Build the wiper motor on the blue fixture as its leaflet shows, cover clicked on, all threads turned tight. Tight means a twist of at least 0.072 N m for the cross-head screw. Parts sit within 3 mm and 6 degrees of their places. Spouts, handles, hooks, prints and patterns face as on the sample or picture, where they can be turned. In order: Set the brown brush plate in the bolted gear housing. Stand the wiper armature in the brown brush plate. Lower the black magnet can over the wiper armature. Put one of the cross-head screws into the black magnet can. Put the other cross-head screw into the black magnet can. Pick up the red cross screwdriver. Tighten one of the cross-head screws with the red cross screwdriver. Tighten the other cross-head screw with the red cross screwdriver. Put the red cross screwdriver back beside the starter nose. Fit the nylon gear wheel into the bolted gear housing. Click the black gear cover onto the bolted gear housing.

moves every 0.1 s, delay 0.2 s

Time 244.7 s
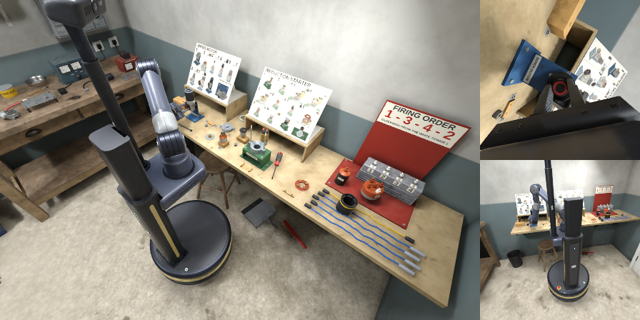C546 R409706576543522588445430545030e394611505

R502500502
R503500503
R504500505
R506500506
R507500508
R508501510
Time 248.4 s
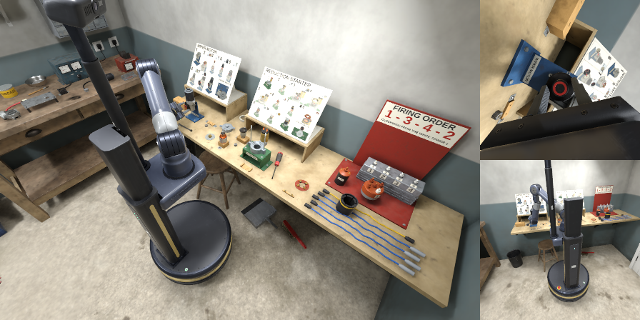C546 R409706576543522588445429544046e394612505

R490498486
R485494481
R482489478
R482485477
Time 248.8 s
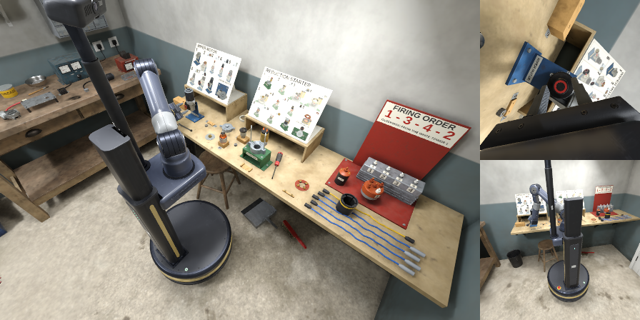C546 R407706573543522588445429544046e392611504

R482483478
R486485482
R491490488
R496495494
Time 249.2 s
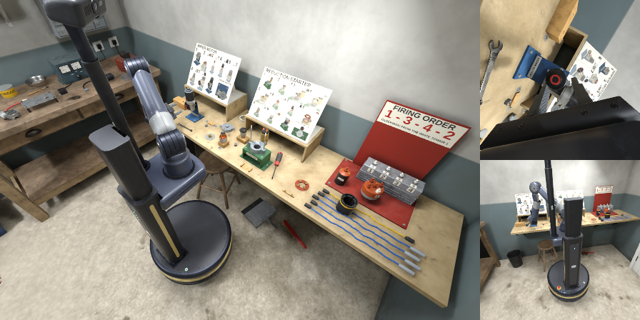C546 R398699562543522588445429544046e385604493

R499498498
hold
hold
hold
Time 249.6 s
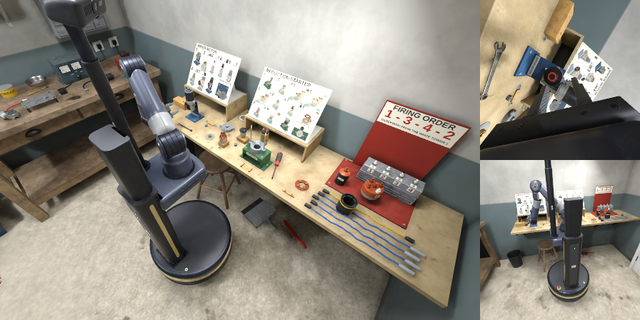C546 R396697560543522588445429544046e385603491

hold
R501500500
hold
R501500500
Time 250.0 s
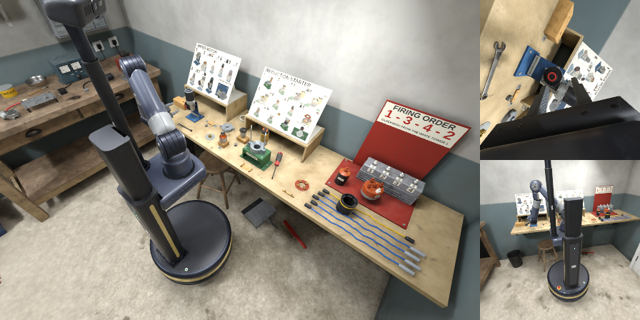C546 R396697560543522588445429544046e385603491

hold
hold
hold
hold
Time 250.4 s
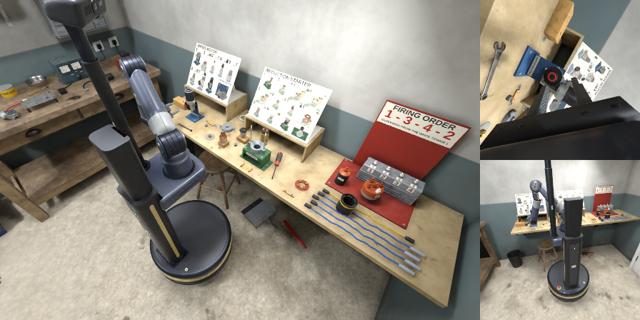C546 R396697560543522588445429544046e385603492

done
